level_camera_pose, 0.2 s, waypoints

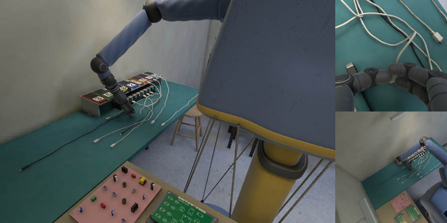R -202 606 1026, 45 89 11, 44 -11 -89, 0, tips 0 -9 155, 15 3 156, -15 19 164. Base. Camera 629, 3 49 87, 100 -5 0
R450652507545589511544489411000t500500500i500500500m500500500 B500500500

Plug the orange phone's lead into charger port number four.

R449651505541590510548488413000t500506496i500499500m500481489
